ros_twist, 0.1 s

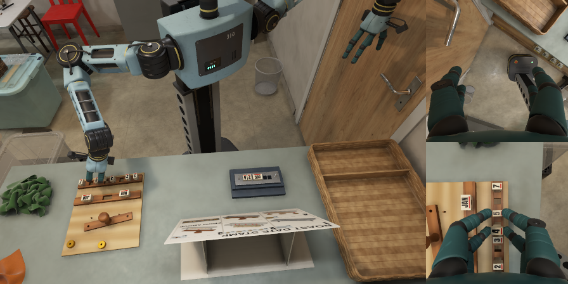R 134 -584 79, -19 -37 -91, -89 46 0, 15, tips 19 -15 131, 19 15 131, -19 17 132, -19 -18 132. L 402 410 348, 0 0 -100, 0 -100 0, 112, tips 19 66 131, 19 -66 131, -19 -66 131, -19 66 131. Base. Camera 775 -439 863, -53 30 -80, 55 84 -5

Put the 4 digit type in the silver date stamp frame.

right_twist: {linear: {x: 0.113, y: 0.143, z: 0.103}, angular: {x: 0.00, y: 0.00, z: 0.00}}
right_gripper: {position: 0.015}
right_thumb: {thumb_x: 0.000, thumb_y: 0.000, thumb_z: 0.000}
right_index: {index_x: 0.000, index_y: 0.000, index_z: 0.000}
right_middle: {middle_x: 0.000, middle_y: -0.013, middle_z: -0.004}
right_ring: {ring_x: 0.000, ring_y: 0.000, ring_z: 0.000}
left_twist: {linear: {x: -0.004, y: 0.003, z: 0.000}, angular: {x: 0.00, y: 0.00, z: 0.00}}
left_gripper: {position: 0.112}
left_thumb: {thumb_x: 0.000, thumb_y: 0.000, thumb_z: 0.000}
left_index: {index_x: 0.000, index_y: 0.000, index_z: 0.000}
left_middle: {middle_x: 0.000, middle_y: 0.000, middle_z: 0.000}
left_ring: {ring_x: 0.000, ring_y: 0.000, ring_z: 0.000}
cmd_vel: {linear: {x: 0.000, y: 0.000}, angular: {z: 0.00}}
